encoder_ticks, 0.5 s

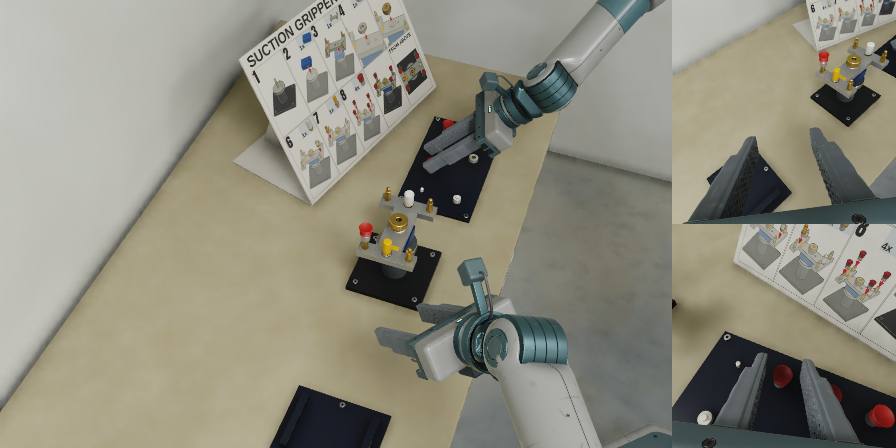R joints 96 54 -117 119 -146 48 77, 682 -251 904, 68 18 -71, 26 -97 0, 38. L joints 110 73 -99 131 -102 51 31, 581 263 1094, 60 -42 -68, -57 -82 0, 58. Torso joints 683. Base. Camera 428 942 2062, 23 -63 -75, -94 -35 1
3141,2664,718,3407,389,2597,2929,38,3297,2878,917,3544,892,2626,2397,58,683,0,0,2048

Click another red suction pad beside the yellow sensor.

3115,2661,723,3401,361,2597,2941,38,3297,2879,917,3544,892,2626,2397,58,683,0,0,2048
